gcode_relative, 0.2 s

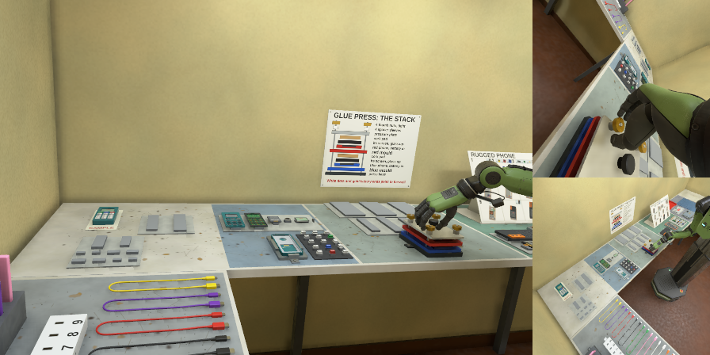R 375 -205 90, 18 -36 -91, 91 42 2, 36, tips 15 21 124, 21 72 125, 4 72 125, -12 73 122. Base. Camera 533 1052 478, 28 -93 -23, -95 -30 7

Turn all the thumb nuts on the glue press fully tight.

G91 G1 X-0.6 Y-0.2 Z-1.1 A0.0 B0.0 C0.0 S36.5
